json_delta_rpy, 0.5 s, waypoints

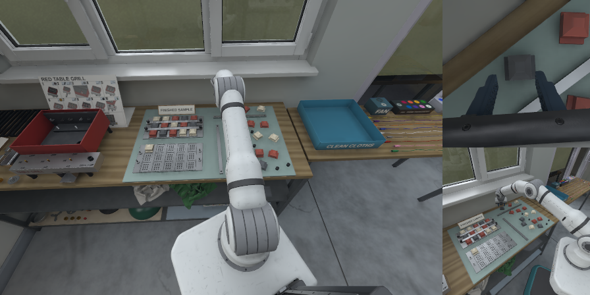R 783 -332 75, 22 -36 -91, -84 -54 1, 47. Base. Head -27 52. Camera -9 115 793, 55 -28 -79, -46 -89 0

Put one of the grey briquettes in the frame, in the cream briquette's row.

{"arm": {"position": {"x": 2.9, "y": -19.6, "z": -3.4}, "rotation": {"roll": -0.4, "pitch": -0.9, "yaw": -1.0}}, "base": {"forward": -0.1, "left": 0.0, "turn_left": 0.0}}
